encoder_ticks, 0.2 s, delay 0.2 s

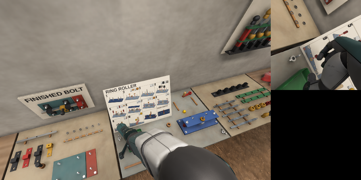R joints -93 33 124 -18 -15, 26 518 60, 15 10 -98, -26 96 6, 23, tips 17 20 107, 17 74 108, 6 44 74. Torso joints 625. Base. Head 66 49. Camera -28 244 773, 27 60 -76, 91 -41 0
989,2427,3454,1838,1876,23,17,20,107,17,74,108,6,44,74,625,0,0,2048,2798,2606

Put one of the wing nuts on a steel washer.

940,2481,3416,1825,1841,23,17,20,107,16,74,108,6,43,73,625,0,0,2048,2796,2606
